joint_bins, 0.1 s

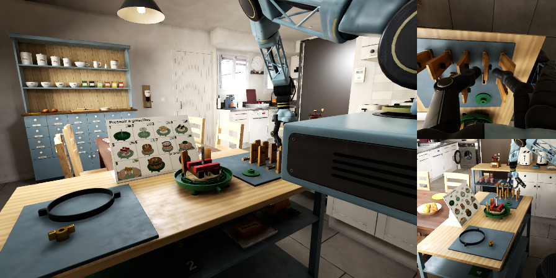R joints 8 58 -45 93 47 52 114, 621 -437 123, -5 0 -100, -100 8 5, 24, tips 0 -24 176, 30 121 160, 0 23 178, -30 124 158. Torso joints 610. Camera 8 475 360, 79 -58 -19, -59 -81 -2

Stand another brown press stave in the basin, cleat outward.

128 129 129 128 129 127 128 26 128 128 128 128 128 128 128 127 128 128 128 128 128
